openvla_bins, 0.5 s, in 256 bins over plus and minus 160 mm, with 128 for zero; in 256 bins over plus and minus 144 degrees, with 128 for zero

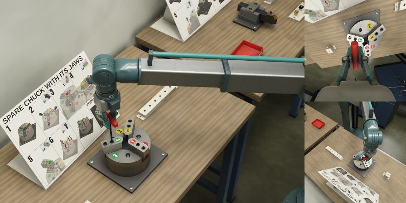R -139 66 1551, 1 69 72, 77 -46 44, 14. Base. Camera 1390, -1 -70 -72

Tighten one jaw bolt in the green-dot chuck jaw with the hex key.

128 128 128 128 164 166 0 128 128 128
